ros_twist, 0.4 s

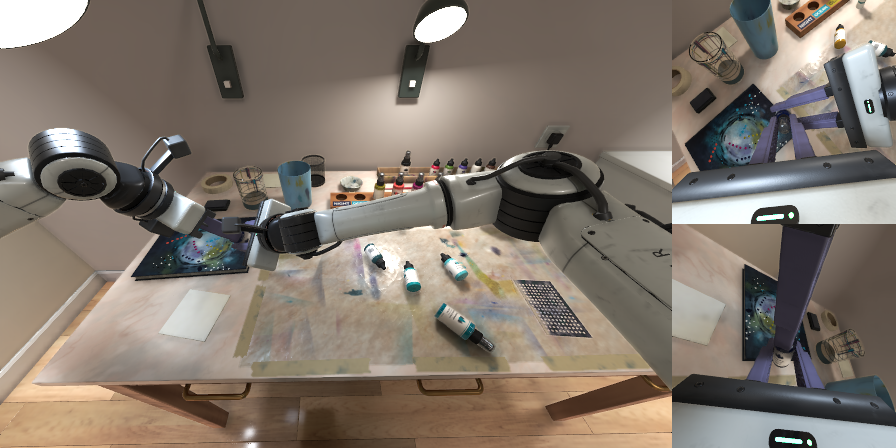R 536 211 78, 51 66 -55, 83 -21 52, 32. L 512 218 119, 46 -23 -86, -53 -85 -5, 22. Base. Head -2 42. Camera 154 -3 459, 74 -3 -67, -3 -100 0

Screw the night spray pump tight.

right_twist: {linear: {x: 0.000, y: 0.000, z: 0.000}, angular: {x: 0.00, y: 0.00, z: 0.00}}
right_gripper: {position: 0.025}
left_twist: {linear: {x: 0.000, y: 0.000, z: -0.001}, angular: {x: 0.00, y: -0.01, z: -0.01}}
left_gripper: {position: 0.037}
cmd_vel: {linear: {x: 0.000, y: 0.000}, angular: {z: 0.000}}
head: {pan: 0.00, tilt: 0.00}
